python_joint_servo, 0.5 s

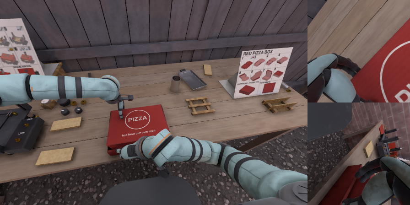R joints 35 18 -56 137 59 -108 20, 281 46 87, 39 2 -92, -4 100 0, 45, tips 13 11 104, 18 68 105, 3 69 105. L joints 91 47 -94 100 94 -76 102, 484 97 63, -37 -1 -93, -93 -4 37, 61, tips 13 -2 104, 18 -75 106, 3 -76 105. Torso joints 252. Base. Head -8 44. Camera 134 -12 553, 63 -10 -77, -14 -99 2
right.servo_j([0.607, 0.317, -0.974, 2.396, 1.034, -1.877, 0.355])
right.gripper.move(0.045)
right.move_thumb(0.013, 0.011, 0.104)
right.move_index(0.018, 0.068, 0.105)
right.move_middle(0.003, 0.069, 0.105)
left.servo_j([1.588, 0.816, -1.639, 1.753, 1.645, -1.334, 1.787])
left.gripper.move(0.061)
left.move_thumb(0.013, -0.002, 0.104)
left.move_index(0.018, -0.075, 0.106)
left.move_middle(0.003, -0.076, 0.105)
torso.move(0.252)
base.move(0.000, 0.000, 0.000)
head.move(-0.138, 0.769)

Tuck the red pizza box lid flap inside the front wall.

right.servo_j([0.677, 0.395, -0.746, 2.221, 1.477, -1.841, 0.300])
right.move_index(0.017, 0.068, 0.105)
right.move_middle(0.004, 0.068, 0.105)
left.servo_j([1.581, 0.828, -1.653, 1.818, 1.526, -1.325, 1.881])
left.gripper.move(0.058)
left.move_thumb(0.012, -0.003, 0.105)
left.move_index(0.018, -0.073, 0.106)
left.move_middle(0.003, -0.075, 0.105)
